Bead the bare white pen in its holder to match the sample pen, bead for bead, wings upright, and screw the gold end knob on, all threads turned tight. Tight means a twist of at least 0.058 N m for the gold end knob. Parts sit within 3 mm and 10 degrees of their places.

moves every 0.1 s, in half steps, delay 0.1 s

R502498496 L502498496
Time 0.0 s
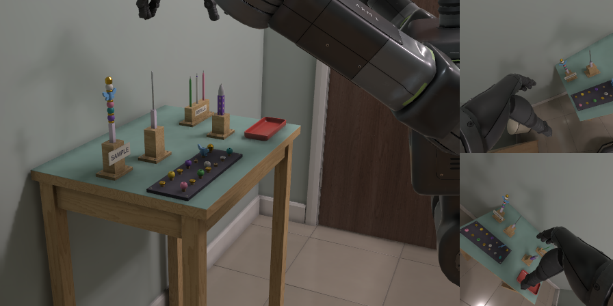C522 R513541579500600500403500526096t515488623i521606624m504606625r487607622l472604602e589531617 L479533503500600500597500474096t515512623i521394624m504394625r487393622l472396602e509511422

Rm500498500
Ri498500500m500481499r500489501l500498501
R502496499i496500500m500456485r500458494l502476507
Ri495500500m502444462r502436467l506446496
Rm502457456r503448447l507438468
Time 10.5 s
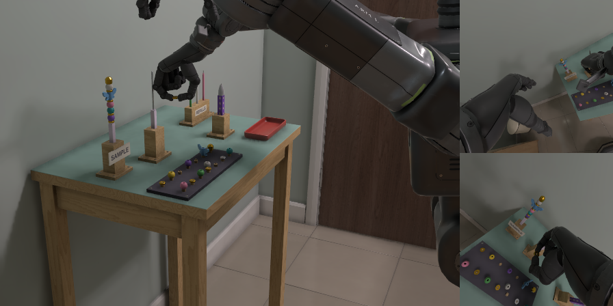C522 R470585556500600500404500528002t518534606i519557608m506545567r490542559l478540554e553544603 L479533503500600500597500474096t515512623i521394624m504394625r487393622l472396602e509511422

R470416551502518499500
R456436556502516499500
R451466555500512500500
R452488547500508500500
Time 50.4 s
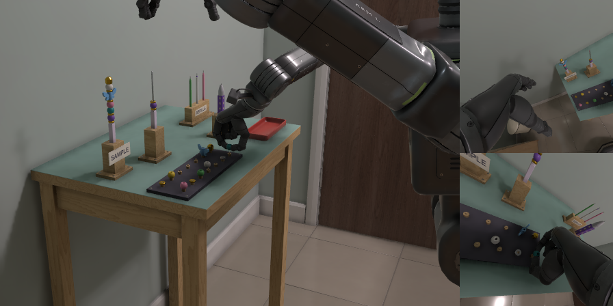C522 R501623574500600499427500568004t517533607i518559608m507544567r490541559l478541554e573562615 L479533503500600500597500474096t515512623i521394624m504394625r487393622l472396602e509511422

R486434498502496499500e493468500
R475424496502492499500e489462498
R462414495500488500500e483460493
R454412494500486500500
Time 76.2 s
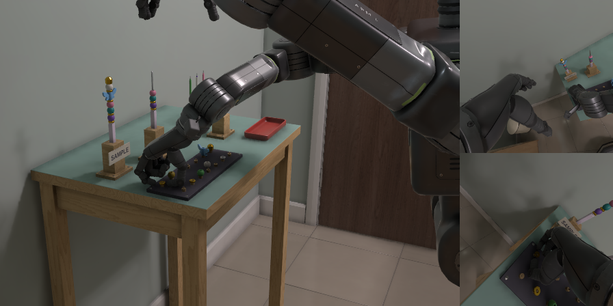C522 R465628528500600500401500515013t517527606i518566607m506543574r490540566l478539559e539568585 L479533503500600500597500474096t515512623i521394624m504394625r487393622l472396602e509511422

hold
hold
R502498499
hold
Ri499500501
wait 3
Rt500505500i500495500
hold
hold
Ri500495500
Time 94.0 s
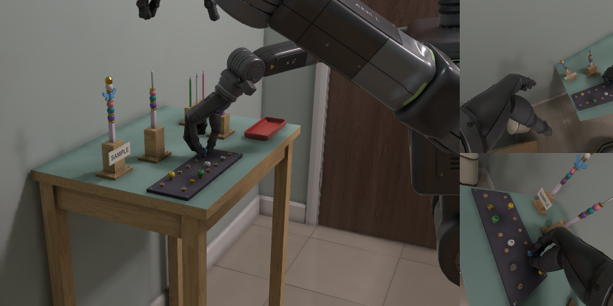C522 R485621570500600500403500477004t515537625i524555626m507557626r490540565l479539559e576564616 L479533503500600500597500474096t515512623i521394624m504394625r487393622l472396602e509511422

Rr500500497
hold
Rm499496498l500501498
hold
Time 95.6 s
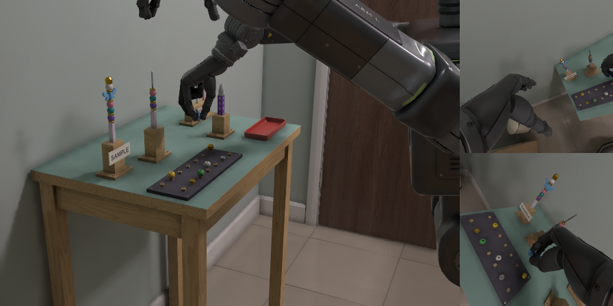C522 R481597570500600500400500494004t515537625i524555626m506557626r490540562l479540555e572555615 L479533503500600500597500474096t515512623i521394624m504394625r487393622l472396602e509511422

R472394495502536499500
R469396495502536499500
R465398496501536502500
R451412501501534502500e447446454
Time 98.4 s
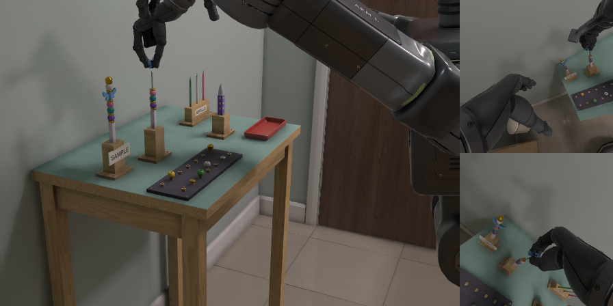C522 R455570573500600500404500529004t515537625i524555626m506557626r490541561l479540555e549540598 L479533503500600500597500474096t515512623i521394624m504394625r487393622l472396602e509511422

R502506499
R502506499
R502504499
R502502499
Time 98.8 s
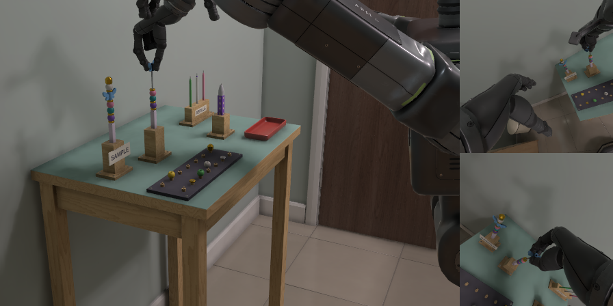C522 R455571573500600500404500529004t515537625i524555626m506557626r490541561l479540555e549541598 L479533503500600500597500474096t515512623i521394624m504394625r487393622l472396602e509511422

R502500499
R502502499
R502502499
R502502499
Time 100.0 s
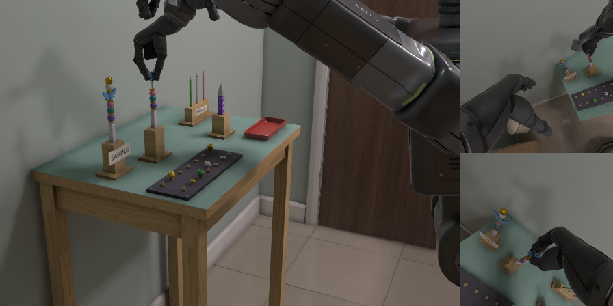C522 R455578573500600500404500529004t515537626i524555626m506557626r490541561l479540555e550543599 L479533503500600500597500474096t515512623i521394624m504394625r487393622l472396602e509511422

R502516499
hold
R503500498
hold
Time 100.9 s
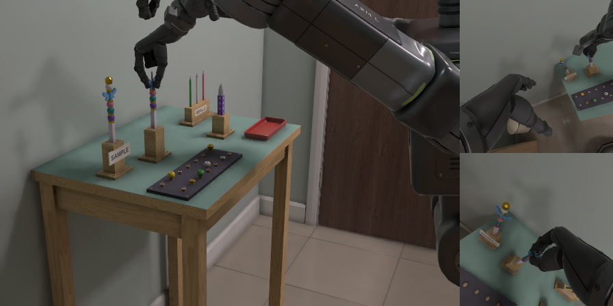C522 R455581573500600500404500529004t515537625i524555626m506557626r490541561l479540555e550546600 L479533503500600500597500474096t515512623i521394624m504394625r487393622l472396602e509511422

R500498497t500498500i500502500m500502500
Rt500497500i500503500m500503500
R502498499t500494500i500506500m500505500r500500501l500500501
Rt500491499i500510500m500510500r500500502l500500502
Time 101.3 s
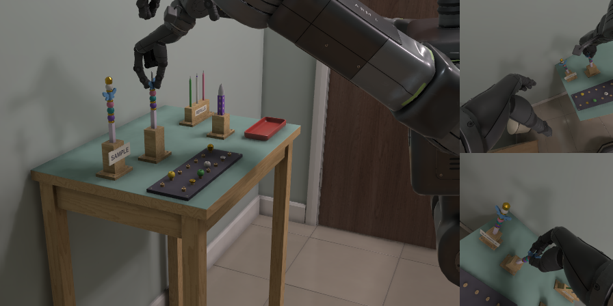C522 R455582573500600500404500529009t515535626i524557626m506560626r490541561l479540555e550546600 L479533503500600500597500474096t515512623i521394624m504394625r487393622l472396602e509511422

Ri500509500r500499503
Rm500504500r500499503l500500502
Rm500500499r500500502
Rr500500502
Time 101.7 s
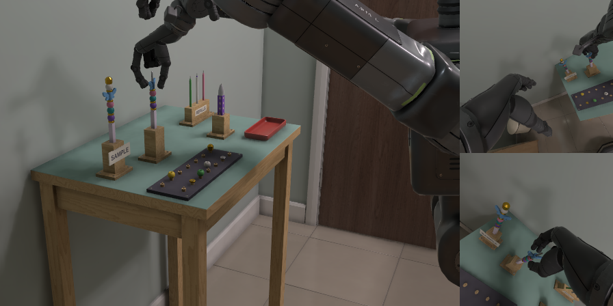C522 R455582573500600500404500529026t515526625i524567626m506569626r490540564l478540557e550546600 L479533503500600500597500474096t515512623i521394624m504394625r487393622l472396602e509511422

Rl500499501
hold
R502496499r500500501
R502488499t500501500l501500501
R502478499l501500501
R503468500
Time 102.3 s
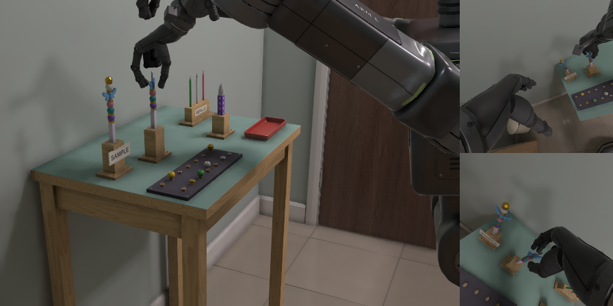C522 R455581573500600500404500529027t515526625i524567626m506567625r490540566l478540559e550545600 L479533503500600500597500474096t515512623i521394624m504394625r487393622l472396602e509511422

R505468507
R510476520
R513486532
R522494534
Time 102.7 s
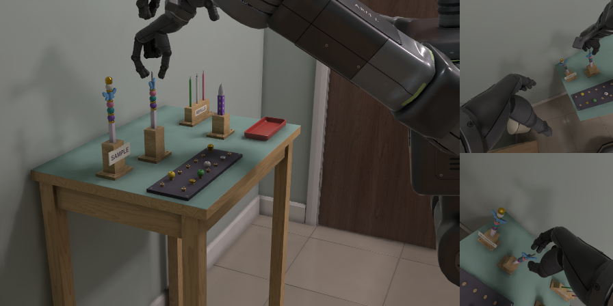C522 R456576575500600500404500529026t515527625i524567626m506567625r490540566l479540560e551543600 L479533503500600500597500474096t515512623i521394624m504394625r487393622l472396602e509511422

R529496523
R536498506
R542498487
R553496474
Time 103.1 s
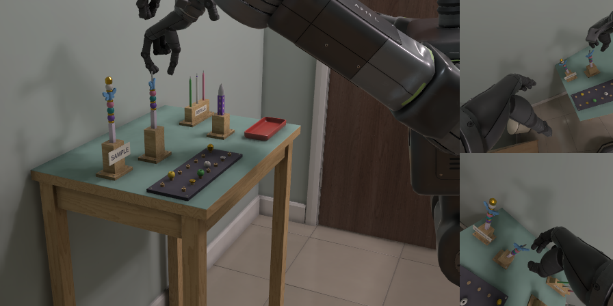C522 R461575580500600500404500529026t515527625i524567626m506568625r490540566l479540560e556544605 L479533503500600500597500474096t515512623i521394624m504394625r487393622l472396602e509511422

R561496471
R556498475
R544498479
R532498482
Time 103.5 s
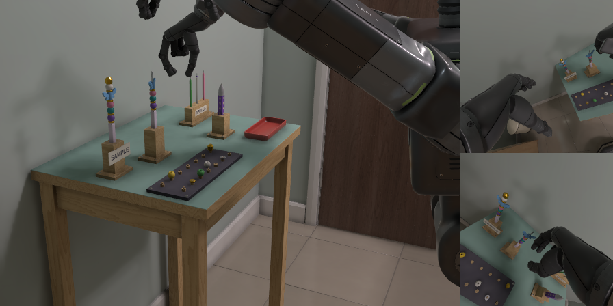C522 R473575576499600500404499529026t515527625i524567626m506568625r490540566l479540560e562544609 L479533503500600500597500474096t515512623i521394624m504394625r487393622l472396602e509511422

R522498486
hold
R505496497
hold
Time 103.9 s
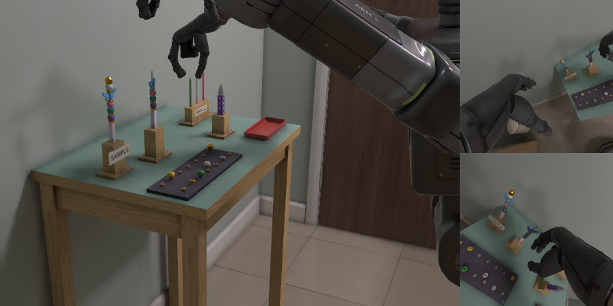C522 R477575573500600500404500529026t515527625i524567626m506568625r490540566l479540560e564544610 L479533503500600500597500474096t515512623i521394624m504394625r487393622l472396602e509511422

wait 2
Rt500496501i499506501m500496498
Rt500484502i498518502m499484486
Rt500471501i497528501m499477469
Rt501467498i494529498m500481456
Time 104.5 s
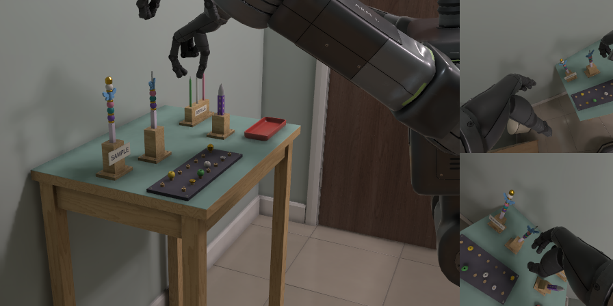C522 R477575573500600500404500529031t515522626i523574627m506562621r490540566l479540560e565544610 L479533503500600500597500474096t515512623i521394624m504394625r487393622l472396602e509511422

Rt500475496i494521496m501492465
Rt500487497i495511497m501498483
Rm501500495
Rm500500497
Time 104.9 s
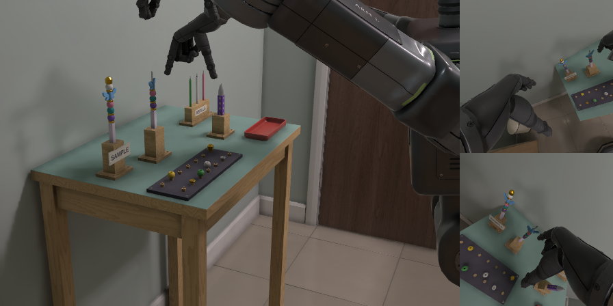C522 R477575573500600500404500529070t515489623i517604624m506543577r490540566l479540560e564544610 L479533503500600500597500474096t515512623i521394624m504394625r487393622l472396602e509511422

R502500496t500504501i499498501
R502506489500502500500t500509501i499492501
R502514479500506500500t500514501i499488501
R504524465500510500500t500513498i500487498
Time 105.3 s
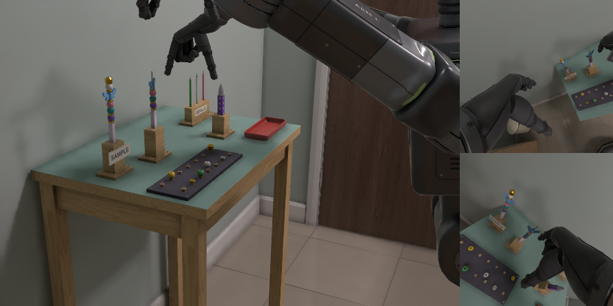C522 R477576572500600500404500530066t515492624i515601625m506543574r490540566l479540560e564544610 L479533503500600500597500474096t515512623i521394624m504394625r487393622l472396602e509511422

R506536454500514500500t500511493i500488492
R507546441500518500500t500512486i500488485
R507554431500522500500t501511485i501489485
R508560423500526500500t501510489i502490490
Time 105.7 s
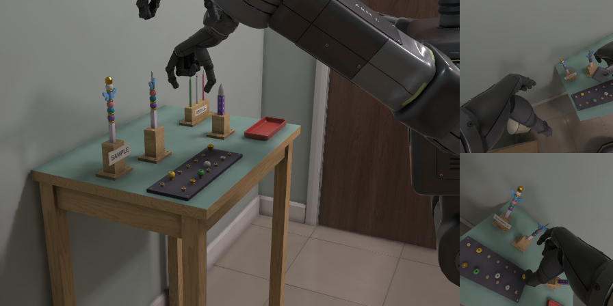C522 R478583564500600500408500539039t515509618i515583618m506543574r490540566l479540560e559546607 L479533503500600500597500474096t515512623i521394624m504394625r487393622l472396602e509511422

R509564420500526500500t502512494i502490496
R508566418500526500500i501491499
R507564421500526500500t500504499i500495500
R510568424500526500500i500497500
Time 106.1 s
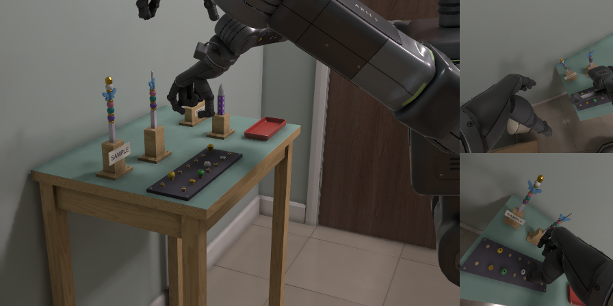C522 R480597547500600500417500555019t517523607i517570608m506543574r490540566l479540560e548551598 L479533503500600500597500474096t515512623i521394624m504394625r487393622l472396602e509511422

R507568431500524500500
R506570447500522500500t500501500
R504566465500518500500t500500499i500498500
R504556482500512500500t500502499i500498499m500500498r500500498l500500498
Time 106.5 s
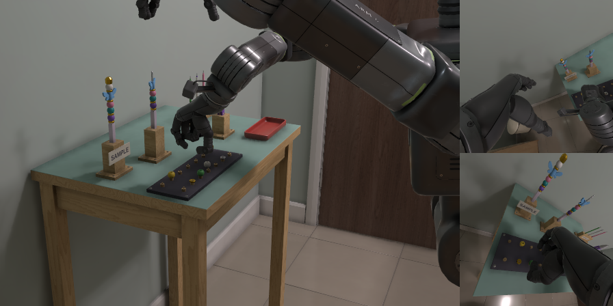C522 R481612533500600500428500569017t516523606i517568608m506543574r490540566l479540560e537558585 L479533503500600500597500474096t515512623i521394624m504394625r487393622l472396602e509511422

R504542492t501500500i500499500m500501500r500500499l500499500
R503524498t500502500i500499499m500500499r500500499l500500499
R502512499i500501501m500500502r500500501l500500501
Rt500502500i500501500m500500501
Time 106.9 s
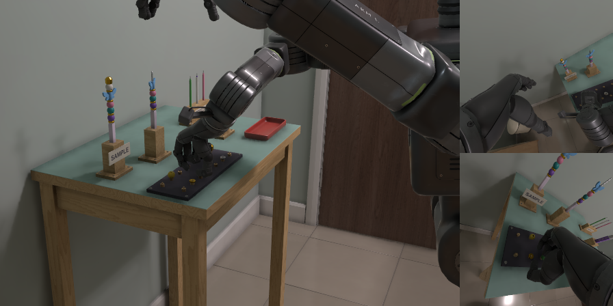C522 R481622531500600500432500573015t517525606i517566608m506544573r490540565l478539559e536564582 L479533503500600500597500474096t515512623i521394624m504394625r487393622l472396602e509511422

hold
hold
R501498502
hold
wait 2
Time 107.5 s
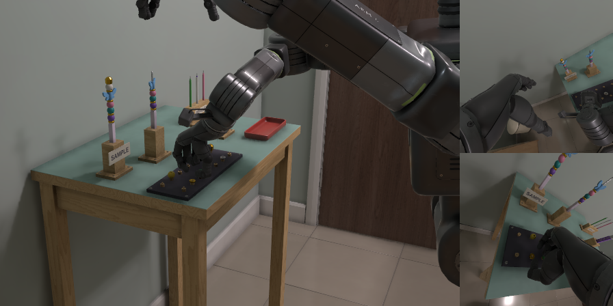C522 R481622531500600500431500573014t517526606i517567608m506543574r490540566l478539559e536564582 L479533503500600500597500474096t515512623i521394624m504394625r487393622l472396602e509511422

R503500500t500501500i500498500
R503504500t500502500i500498499m500500498r500500498l501500498
R503508500t500501500i500499500m501500500r500500499l501500500
R503508500m500500501r500500501
R503508500r500500501
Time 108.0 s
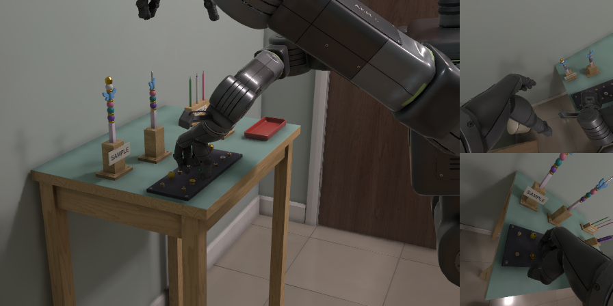C522 R481624531500600500431500573012t517528606i517566607m506543573r490540565l479539559e536565582 L479533503500600500597500474096t515512623i521394624m504394625r487393622l472396602e509511422

R500508500
R500508500
R502508499
R502508499
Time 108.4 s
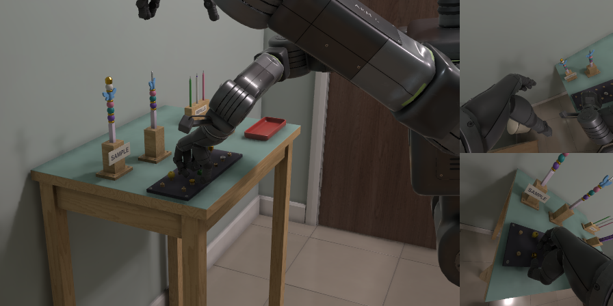C522 R481626531500600500431500573012t517528606i517566608m506543574r490540566l479539559e536566582 L479533503500600500597500474096t515512623i521394624m504394625r487393622l472396602e509511422

R502508499
R503506500
hold
R503500500
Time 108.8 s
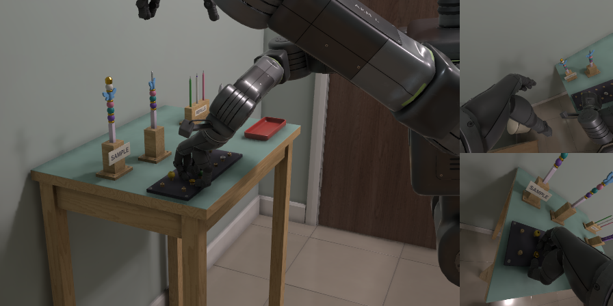C522 R481628531500600500431500573012t517528606i517566608m506543574r490540566l479539559e536567581 L479533503500600500597500474096t515512623i521394624m504394625r487393622l472396602e509511422

R502500499
R502502499
hold
R502498499
hold
hold
Ri500501501
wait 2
Ri500499500
Rt500505500i500495500
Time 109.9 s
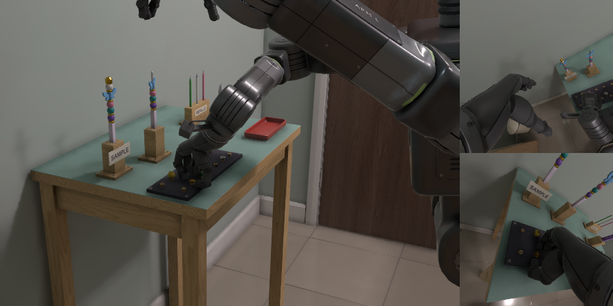C522 R481628531500600500431500573012t517528606i518567608m506543574r490540566l479539559e536567581 L479533503500600500597500474096t515512623i521394624m504394625r487393622l472396602e509511422

hold
Ri500495500
R503498500i501495500
Ri501495500
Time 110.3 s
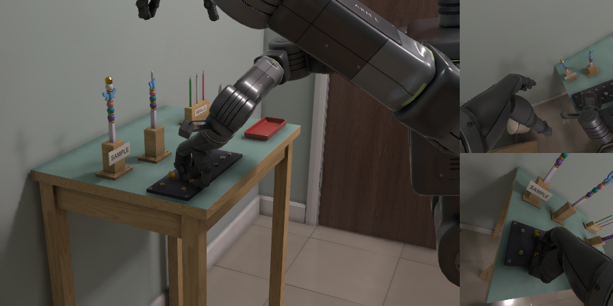C522 R481628531500600500431500573005t517532606i518562608m506543574r490540566l479539559e536567581 L479533503500600500597500474096t515512623i521394624m504394625r487393622l472396602e509511422

Rt501501500i501495500
Rt500503500i500495500
Rt501500500i500499500
Rt500502498i500498498m500500497r500500498l500500498
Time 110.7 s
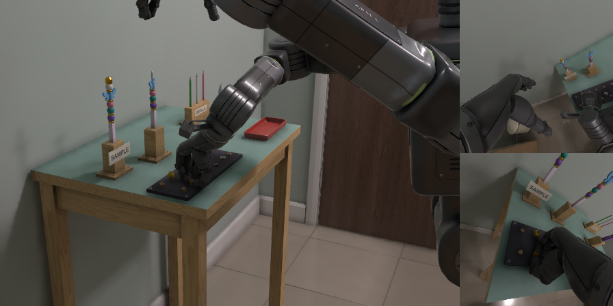C522 R481628531500600500431500573002t517533607i518557608m506543574r490540566l479539559e536567581 L479533503500600500597500474096t515512623i521394624m504394625r487393622l472396602e509511422

Rr500500497
Rt500504499i500497499m500500497l500500497
Rm500500497r500500497
Rm500500497r500500497l500500498
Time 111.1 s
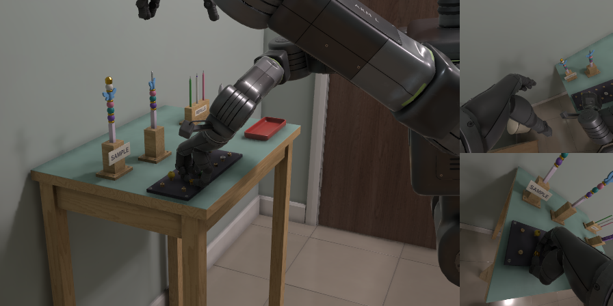C522 R481628531500600500431500573002t517534606i518557607m506543571r490540563l479539557e536567581 L479533503500600500597500474096t515512623i521394624m504394625r487393622l472396602e509511422

Rm500500497l500501498
Rm500500497r500501498
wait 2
Rr500501499l500500499
hold
R501500502
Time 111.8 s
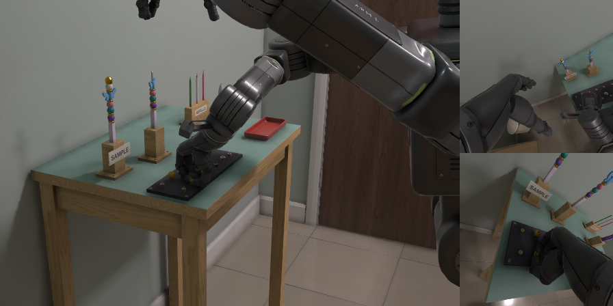C522 R481628531500600500431500573002t517534606i518557608m506544567r490541560l478541554e536567581 L479533503500600500597500474096t515512623i521394624m504394625r487393622l472396602e509511422

hold
hold
R503496500
R503492500
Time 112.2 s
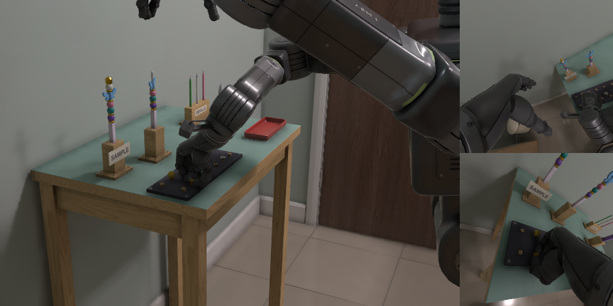C522 R481628531500600500431500573002t517534606i518557608m506544567r490541559l478540554e536567581 L479533503500600500597500474096t515512623i521394624m504394625r487393622l472396602e509511422

R502482499
R500472500
R501458502
R499446506
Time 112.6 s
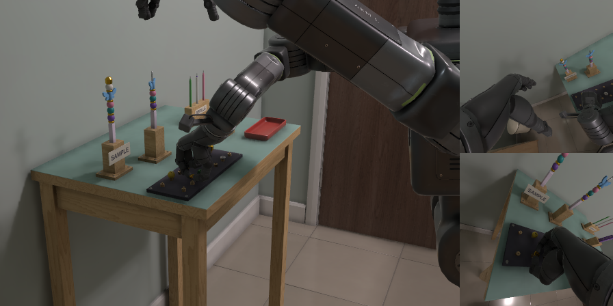C522 R481624531500600500431500573002t517534607i518557608m506544567r490541559l478540554e536565582 L479533503500600500597500474096t515512623i521394624m504394625r487393622l472396602e509511422

R494432516500494500500
R487422529500490500500
R482416540500486500500
R478412548500484500500
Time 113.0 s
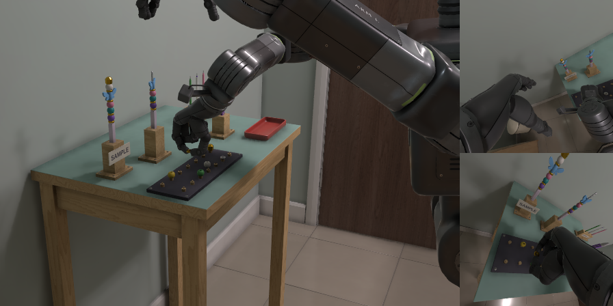C522 R479610535500600500428500569002t517534607i518557608m506544567r490541559l478540554e537558585 L479533503500600500597500474096t515512623i521394624m504394625r487393622l472396602e509511422

R477410554500482500500
R477410554500482500500
R477410554501482502500
R475408555501482502500
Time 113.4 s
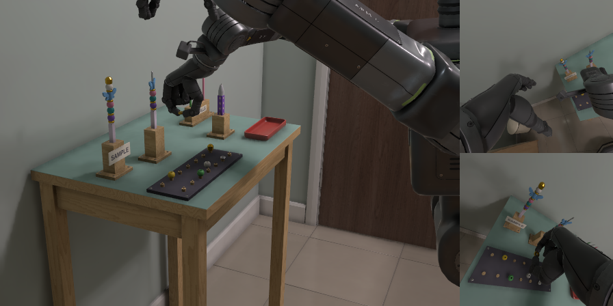C522 R474591546500600500420500560002t517534607i518557608m506544567r490541559l478540554e543548593 L479533503500600500597500474096t515512623i521394624m504394625r487393622l472396602e509511422

R474414556500482500500
R469420559500482500500
R461438565501484502500
R455452567501484502500
